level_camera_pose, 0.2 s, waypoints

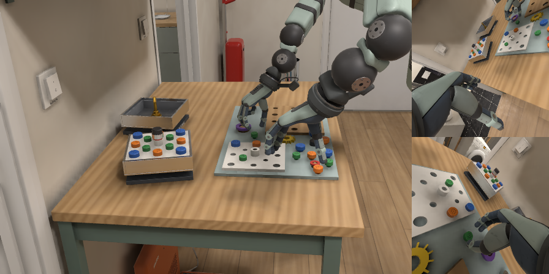R 115 509 1228, 1 100 -6, -98 0 -21, 29, tips 13 18 105, 20 60 105, 5 60 105, -9 34 55. L 153 381 769, -1 100 0, 81 1 -59, 81, tips 13 10 103, 18 -89 104, 3 -89 105, -11 -90 102. Base. Camera 563, -2 40 91, 100 5 0
R529627557501600494402500479029t500500500i500500500m500500500r500500500 L538595442499600500581501441081t500500500i500500500m500500500r500500500 B500500500

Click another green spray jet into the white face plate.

R529628557500600500403500476029
